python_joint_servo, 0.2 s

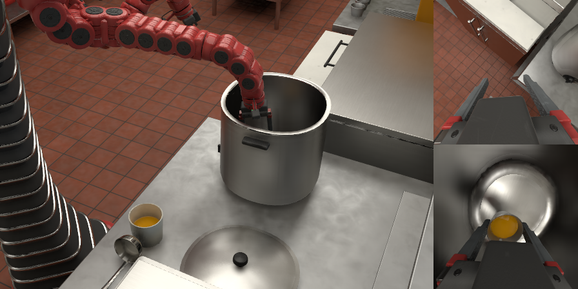R joints -7 29 20 -1 4 -25 -101, 687 -414 153, 13 -6 -99, 91 -38 15, 70. L joints 1 13 -30 27 -60 -38 -15, 642 42 263, 41 -10 -90, -2 -99 10, 80. Torso joints 882. Camera 112 -1667 1227, 26 74 -63, 95 -32 1
right.servo_j([-0.124, 0.500, 0.354, -0.009, 0.073, -0.444, -1.767])
right.gripper.move(0.070)
left.servo_j([0.014, 0.228, -0.530, 0.478, -1.051, -0.669, -0.266])
left.gripper.move(0.080)
torso.move(0.882)

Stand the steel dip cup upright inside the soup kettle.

right.servo_j([-0.039, 0.474, 0.295, -0.014, 0.112, -0.412, -1.741])
right.gripper.move(0.060)
